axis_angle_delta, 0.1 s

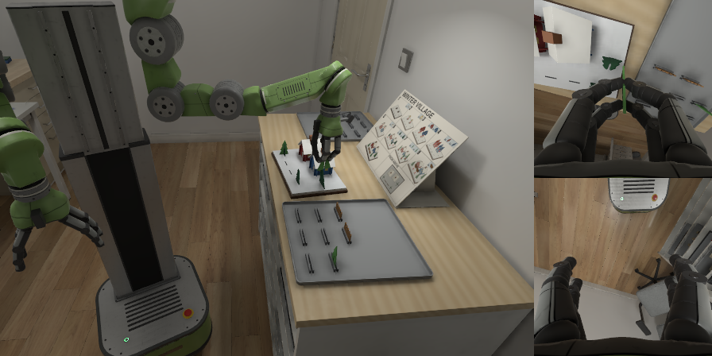R 367 -125 1006, 0 0 -100, 0 100 0, 126, tips 18 -74 147, 18 74 147, -18 74 147, -18 -74 147. L 310 616 1015, 1 0 -100, 100 -7 1, 0, tips 19 7 145, 18 -5 146, -18 -6 145, -18 4 146. Base. Camera 982 42 1524, -72 40 -57, 46 89 3

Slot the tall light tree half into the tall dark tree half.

right position: 0.0 0.0 0.0
left position: -1.7 1.8 -0.1; rotation: -0.01 0.01 -1.00 7.5; gripper: 0.0; thumb: 0.0 -2.4 -1.4; index: 0.0 3.3 -2.3; middle: 0.0 3.2 -2.2; ring: 0.0 -3.3 -2.3
base: 0.0 0.0 0.0
